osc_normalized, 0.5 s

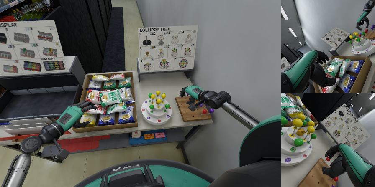R 419 -360 132, 22 -7 -97, 96 19 20, 35, tips 15 22 124, 24 71 126, 6 72 125, -10 40 66, -21 39 60. L 387 161 187, 43 -36 -82, -62 54 -57, 64, tips 15 -7 124, 21 -86 125, 4 -86 125, -12 -87 121, -27 -89 109. Base. Camera 76 -16 676, 62 -13 -77, -21 -98 0

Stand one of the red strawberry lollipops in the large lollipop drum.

[-0.326, -0.529, -0.134, -0.295, -0.253, -0.194, 0.27, 0.000, 0.000, 0.000, 0.000, 0.000, 0.000, 0.000, 0.000, 0.000, 0.000, 0.000, 0.000, 0.000, 0.000, 0.000, 0.000, 0.000, 0.000, 0.000, 0.000, 0.000, -0.32, 0.000, 0.000, 0.000, 0.000, 0.000, 0.000, 0.000, 0.000, 0.000, 0.000, 0.000, 0.000, 0.000, 0.000, 0.000, 0.000, 0.000, 0.000]
